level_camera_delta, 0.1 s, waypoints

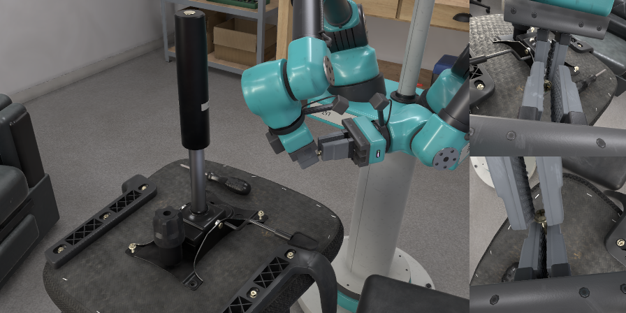R 143 500 796, 45 88 18, 21 9 -97, 4. L 179 480 802, -97 12 -19, -20 -10 97, 12. Camera 1450, 0 53 85, 100 0 0

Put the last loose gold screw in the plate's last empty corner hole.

R485495500500500501514 L502494494499501500496
